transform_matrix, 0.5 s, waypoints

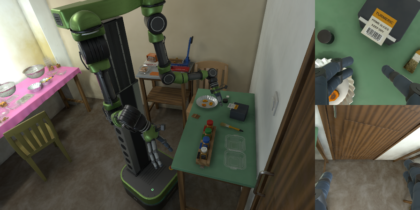R 525 -299 389, 69 -13 -72, 27 -87 41, 126, tips 0 -75 146, 12 74 147, -12 74 147. L 402 515 112, 26 21 -94, 59 -81 -1, 52, tips 0 35 146, 12 -34 147, -12 -34 147. Base. Camera 918 -687 1091, -57 56 -61, 76 64 -11
right matrix: 0.676 0.271 0.685 0.525 0.477 -0.870 -0.126 -0.299 0.562 0.412 -0.717 0.389; gripper: 0.126; thumb: 0.000 -0.075 0.146; index: 0.012 0.074 0.147; middle: -0.012 0.074 0.147
left matrix: 0.764 0.591 0.261 0.402 0.554 -0.807 0.206 0.515 0.332 -0.013 -0.943 0.112; gripper: 0.052; thumb: 0.000 0.035 0.146; index: 0.012 -0.034 0.147; middle: -0.012 -0.034 0.147
base: 0.000 0.000 0.000

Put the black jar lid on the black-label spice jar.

right matrix: 0.676 0.271 0.686 0.525 0.477 -0.870 -0.126 -0.299 0.562 0.412 -0.717 0.389
left matrix: 0.245 0.966 0.086 0.381 0.918 -0.259 0.301 0.646 0.313 0.005 -0.950 0.081; gripper: 0.051
